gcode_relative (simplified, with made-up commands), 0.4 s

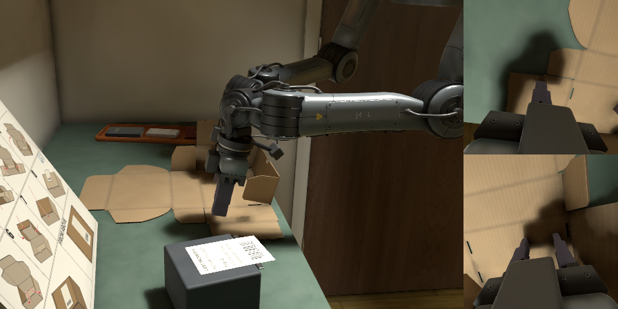R 503 -52 818, 27 0 -96, 0 -100 0, 50. L 527 187 836, 19 -2 -98, 1 -100 2, 0. Base. Camera 624 1017 1242, -13 -93 -33, -99 13 2

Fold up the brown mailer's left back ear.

T2 G91 G1 X44.3 Y6.9 Z-18.6 A0.8 B1.1 C-0.1 S0.0
